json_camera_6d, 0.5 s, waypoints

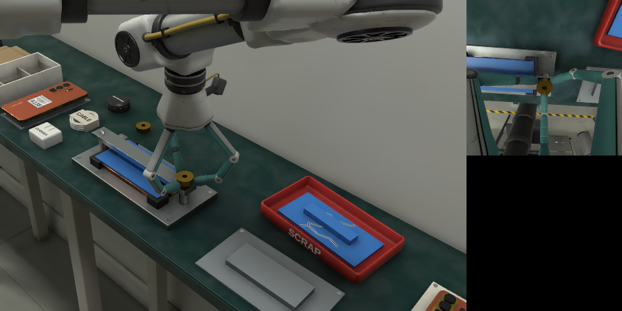R -81 61 914, -6 81 59, 39 56 -73, 27, tips 0 -19 168, 17 10 168, -18 10 168. Base. Camera 623, 6 -81 -58
{"arm": {"position": [-0.081, 0.061, 0.914], "rotation": [0.918, -0.189, 0.347, 0.392, 0.558, -0.731], "gripper": 0.027, "thumb": [0.000, -0.019, 0.168], "index": [0.017, 0.010, 0.168], "middle": [-0.018, 0.010, 0.168]}, "base": [0.000, 0.000, 0.000]}

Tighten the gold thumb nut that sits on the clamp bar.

{"arm": {"position": [-0.082, 0.061, 0.913], "rotation": [0.978, 0.165, -0.131, -0.202, 0.564, -0.800], "gripper": 0.008, "thumb": [0.000, -0.002, 0.158], "index": [-0.001, -0.001, 0.156], "middle": [0.000, -0.001, 0.157]}, "base": [0.000, 0.000, 0.000]}
